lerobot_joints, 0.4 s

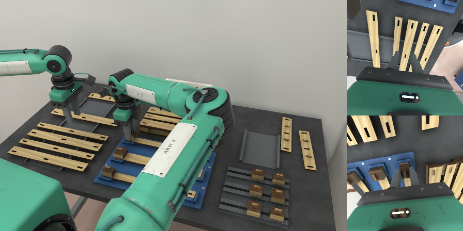R joints 98 9 -105 80 -80 78 -27, 619 37 48, 0 -1 -100, 99 11 0, 24. L joints 98 47 -91 111 96 -92 -20, 542 206 128, 0 -1 -100, -99 -11 0, 34. Torso joints 549. Base. Camera -54 -440 731, 73 33 -60, 40 -91 -1
{"right_j1.pos": 97.5, "right_j2.pos": 9.1, "right_j3.pos": -104.8, "right_j4.pos": 80.0, "right_j5.pos": -80.3, "right_j6.pos": 78.3, "right_j7.pos": -27.5, "right_grip.pos": 22, "left_j1.pos": 97.8, "left_j2.pos": 47.0, "left_j3.pos": -91.5, "left_j4.pos": 110.7, "left_j5.pos": 96.1, "left_j6.pos": -91.6, "left_j7.pos": -19.8, "left_grip.pos": 31, "t1.pos": 548.7, "forward.pos": 0.0, "left.pos": 0.0, "turn_left.pos": 0.0}

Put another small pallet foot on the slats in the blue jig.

{"right_j1.pos": 97.4, "right_j2.pos": 9.3, "right_j3.pos": -104.9, "right_j4.pos": 80.1, "right_j5.pos": -80.5, "right_j6.pos": 78.1, "right_j7.pos": -27.5, "right_grip.pos": 0, "left_j1.pos": 97.8, "left_j2.pos": 47.0, "left_j3.pos": -91.5, "left_j4.pos": 110.7, "left_j5.pos": 96.1, "left_j6.pos": -91.6, "left_j7.pos": -19.9, "left_grip.pos": 31, "t1.pos": 548.7, "forward.pos": 0.0, "left.pos": 0.0, "turn_left.pos": 0.0}
